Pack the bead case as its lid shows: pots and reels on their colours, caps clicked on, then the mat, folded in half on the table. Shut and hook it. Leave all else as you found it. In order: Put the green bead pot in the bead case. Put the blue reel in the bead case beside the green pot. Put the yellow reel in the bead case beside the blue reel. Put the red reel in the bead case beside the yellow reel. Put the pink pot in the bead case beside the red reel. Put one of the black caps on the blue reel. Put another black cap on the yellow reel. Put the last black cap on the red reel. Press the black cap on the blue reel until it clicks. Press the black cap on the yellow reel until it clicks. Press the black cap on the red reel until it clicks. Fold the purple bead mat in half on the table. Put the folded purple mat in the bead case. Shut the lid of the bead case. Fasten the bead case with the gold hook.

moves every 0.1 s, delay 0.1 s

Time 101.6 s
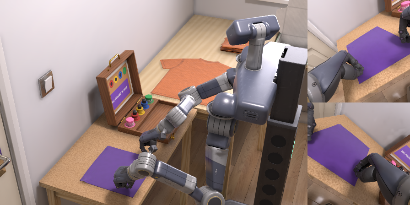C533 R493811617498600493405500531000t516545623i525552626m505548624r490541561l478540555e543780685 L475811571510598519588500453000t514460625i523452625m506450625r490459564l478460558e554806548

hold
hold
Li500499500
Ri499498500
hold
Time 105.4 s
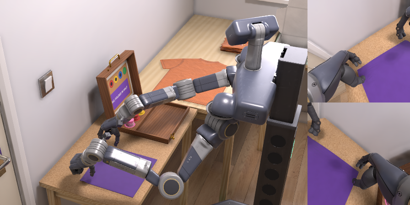C533 R449808638499600494405501531040t515519624i523574626m507575625r490540566l479539560e536766683 L428808589511598518588499453040t515480624i524425625m506426625r490459566l479461559e515785546

R501499501
L501499501
hold
hold
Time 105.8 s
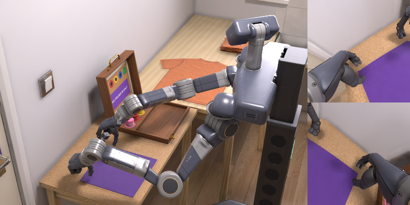C533 R448808638498600493405500531040t515519624i523574626m507575625r490540566l479539560e536766683 L428808589510598518588500453040t515480624i524425625m506426625r490459566l479461559e515785546

R502506500t500503500i500495500m500495500e500499500 L502506500t500496500i500504500m500504500
R502514500t500504500i500494500 L503514500t500495500i500505500m500505500
R501516501t500504500i500494500m500495500 L503517500i500505500m500505500
R501514500t500504500i500494500m500495500 L502514500t500497500i500505500m500505500
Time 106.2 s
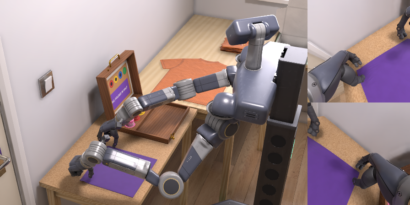C533 R448812638498600493405500531032t515522624i523568626m507570625r490540566l479539560e536767683 L428813589510598519588500453031t515476624i524430625m506430625r490459566l479461559e517787547

R501508500t500504500i500494500m500495500 L501507500t500497500i500505500m500505500
Ri500494500m500495500 L501501501i500505500m500505500
Rt500504500i500494500m500494500 Lt500497500i500505500m500505500
Rt500505500i500493500m500494500 Lt500496500i500505500m500506500
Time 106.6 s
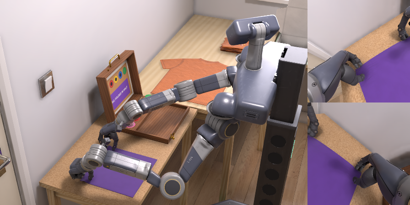C533 R448814638498600493405500531023t515524624i523562626m507564626r490540566l479539560e537768683 L428814589510598519588500453024t515474624i524436625m506434626r490459566l479461559e517787548

Rt500506500i500493500m500494500 Li500505500
Rt500507500i500493500m500494500 L502501500t500496500i500506500m500506499
Rt501503499i500492499m500494499 Lt500495500i500506500m500506499
Ri500492498m500494499 Li500506500m500506500
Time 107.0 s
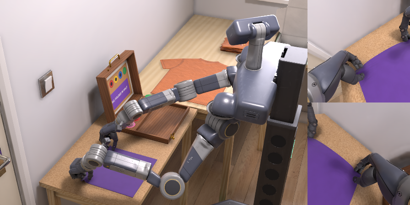C533 R448814638498600493405500531015t514526625i524555626m507557626r490540566l479539560e537768683 L428814589510598519588500453016t515472624i524442626m507439626r490459566l479461559e517787548

Ri500493498m500494500 Lt500495500i500506500m500505500
Rm500495500 Lt499494500i500506500m500506500
Rt500502500m500495500 Lt499494500i499507499m500506500
Rt500507499i499500500m499498499 Lt499493499m500506499
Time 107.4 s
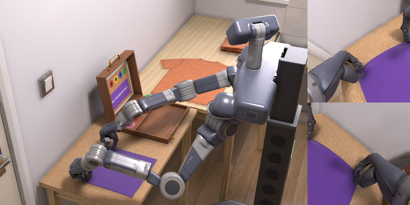C533 R448814638498600493405500531009t515525624i524548625m507550625r490540566l479539560e537768683 L428814589510598519588500453006t515468625i524449626m507444626r490459566l479461559e517787547

Rt501516497i498496499m499495497r500500498l500501498 Lt500492499m499507499
Rt502525493i497491497m499491495r500500497l501500497 Lt500495499i500502499m499507499
Rt503525492i497490496m499490495l501500497 Lt500496499m499507499
Rt503522492i496489495m498490495r500500497l501500497 Lt500490497i499503499m499505497
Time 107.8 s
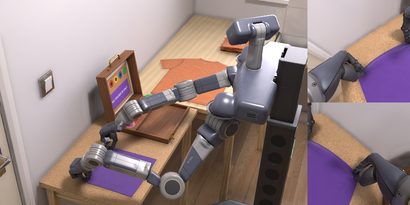C533 R448814638498600493405500531000t515532624i524547625m507548624r491540564l479539557e537768683 L428814589510598519588500453002t515467626i524452625m507447627r490459566l479461559e517787548

Rt502523492m497489495r499500497 Lt501480494i498506498m499509495r500500498l500499498
Ri497489495l500500498 Lt502472490i496510496m499512493r500500497l501500497
Rt503523492r500500497l500500498 Lt502472489i496511495l501500497
Rt503524492l500500498 Lr500500497l501499497
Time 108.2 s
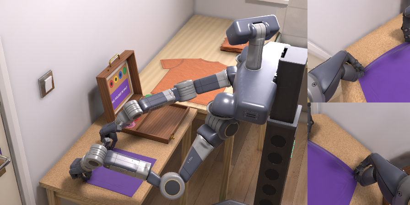C533 R448814638498600493405500531000t515532624i525544624m507547625r490540560l479539554e537768683 L429814589510598519588500453000t515465625i524452625m507451625r490459563l479461557e517787547

Ri495493497m498489494r500501497l500501498 Lr500500497l501500498
Rl500501498 Lt502473489l500500498
R502499501t503524491i496492496r500501498 L502499501r500500497l500500498
R503492499i498490495r500501498l500501499 L504492502l500500498
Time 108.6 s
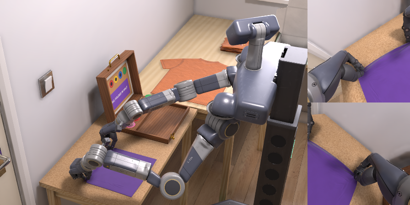C533 R448814637498600493405500531000t514533624i521545624m505547625r490541558l479540552e537768683 L429814589510598519588500453000t516464625i525452625m508451625r490460560l479461554e517787547

R505482496 L507482502r500499497l500499498e499495494
R509471493i497491496r499501499l500501499 L512472499t501480493i496508496m498507496l500499498
R514468492r499501499 L516468497t500486496i497506498m498505498
R514474493 L515474497r499499499l500499499
